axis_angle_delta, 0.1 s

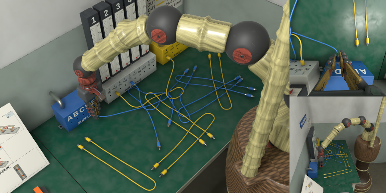R 563 538 78, 4 1 -100, -42 91 -1, 12. Base. Camera -404 604 1186, 64 -19 -74, -35 -93 -6

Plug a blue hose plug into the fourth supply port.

position: 0.9 0.4 -1.8; rotation: 0.50 -0.10 -0.86 1.2; gripper: 0.0
base: 0.0 0.0 0.0
